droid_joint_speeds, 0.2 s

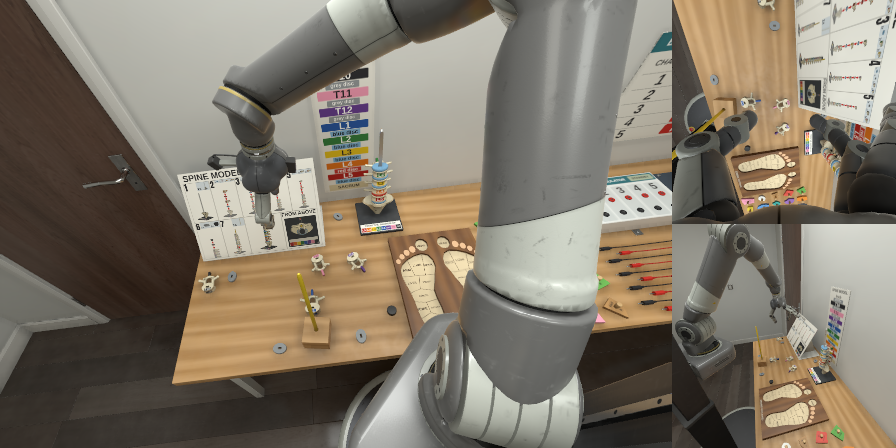R joints 64 34 67 112 -58 58 60, 583 -92 348, 18 -2 -98, 61 -78 13, 72, tips 0 -49 175, 30 124 157, 0 47 178, -30 125 157. Torso joints 854. Base. Camera 122 156 858, 46 -44 -77, -76 -64 -8

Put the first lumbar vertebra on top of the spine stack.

[0.15, 0.53, 0.10, 0.37, -0.29, -0.45, -1.23, 0.53, 0.000, 0.000, 0.000, 0.000, 0.000, 0.000, 0.000, 0.000, 0.000, 0.000, 0.000, 0.000, -0.008, 0.000, 0.000, 0.00]
